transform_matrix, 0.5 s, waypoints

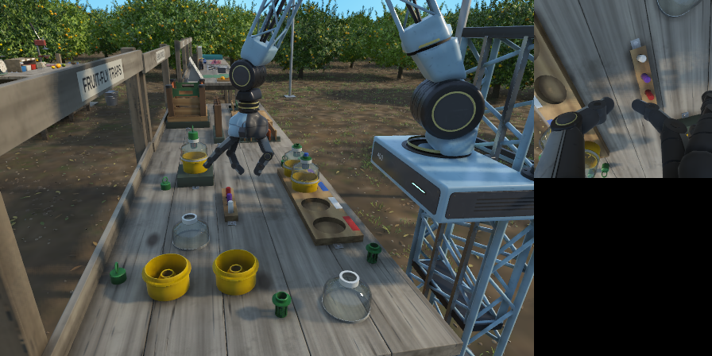R 522 -200 138, 0 -1 -100, 96 -28 0, 29, tips 0 -27 176, 30 124 157, 0 25 179, -30 125 157. Base. Camera 570 778 518, -10 -92 -39, -99 10 1
matrix: 0.278 0.961 -0.004 0.522 0.961 -0.278 -0.007 -0.200 -0.008 -0.002 -1.000 0.138; gripper: 0.029; thumb: 0.000 -0.027 0.176; index: 0.030 0.124 0.157; middle: 0.000 0.025 0.179; ring: -0.030 0.125 0.157
base: 0.000 0.000 0.000

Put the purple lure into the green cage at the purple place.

matrix: 0.268 0.964 -0.006 0.584 0.964 -0.268 -0.003 -0.188 -0.005 -0.005 -1.000 0.091; thumb: 0.000 -0.028 0.176
